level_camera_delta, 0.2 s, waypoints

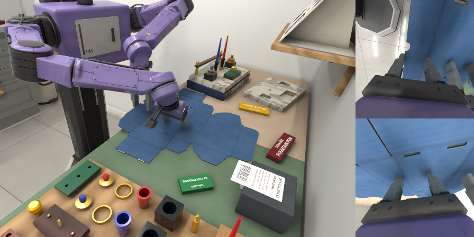R 28 446 633, 23 86 45, -90 1 44, 65. L -101 432 705, 7 100 -3, 89 -7 -44, 52. Base. Camera 466, 4 57 82, 100 -8 0

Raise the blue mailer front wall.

R500511501500500501501 L519479490499500498498 B500500500
